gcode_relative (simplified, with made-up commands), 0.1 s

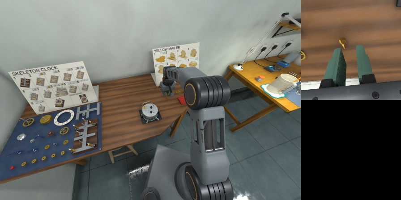R 531 227 78, 1 1 -100, -59 81 0, 20. Base. Head 17 52. Camera 12 188 643, 59 18 -79, 29 -96 0

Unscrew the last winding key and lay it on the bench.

G91 G1 X-20.0 Y12.9 Z11.5 A0.2 B0.2 C-10.5 S20.4
